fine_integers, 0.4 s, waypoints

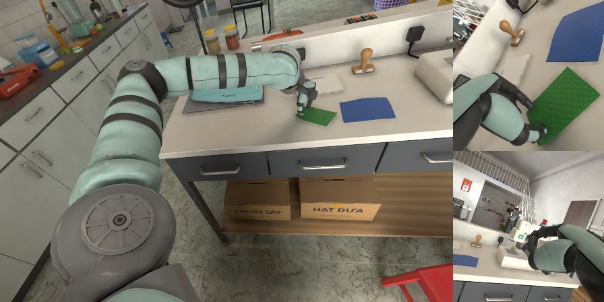R 488 -53 210, 38 60 -70, 82 12 55, 0, tips 28 65 79, 24 92 102, 4 34 54. L 626 388 19, 1 0 -100, -98 -18 -1, 16, tips 13 -19 104, 13 -59 105, 5 -37 61. Camera 199 71 428, 29 64 -71, 76 -60 -23
48765,-5274,20968,-16750,-23200,-11929,0,2753,6546,7942,2385,9235,10223,441,3416,5376,62593,38830,1946,-24122,20011,-96,1557,1324,-1937,10396,1299,-5854,10494,534,-3655,6132

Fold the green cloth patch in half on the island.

48766,-5275,20956,-16751,-23197,-11926,0,2783,6507,7938,2379,9218,10229,438,3374,5395,62618,38883,1213,-24117,20003,-112,1776,1320,-1821,10428,1297,-5992,10515,531,-3700,6229
